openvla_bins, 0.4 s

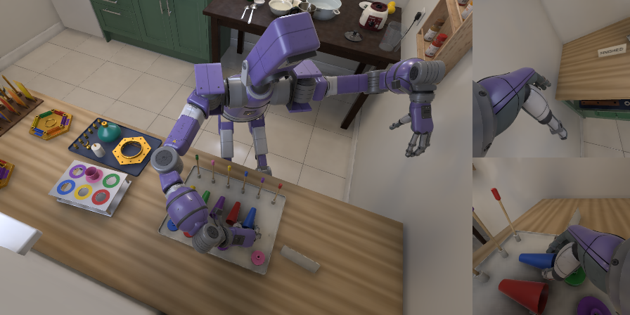R 43 258 934, 16 -3 99, 94 31 -14, 34, tips 15 21 124, 24 69 126, 6 71 125, -10 40 59. L 566 -60 857, -5 56 83, -15 -82 55, 96, tips 15 12 123, 21 -106 124, 4 -106 125, -13 -107 122. Base. Camera 944, 5 -56 -83

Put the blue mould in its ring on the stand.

129 116 110 128 128 130 52 128 128 128 128 128 128 128 128 128 128 129 126 128 128 128 128 128 128 255 128 128 128 128 128 128 128 128 128 128 128 128 128 128 128
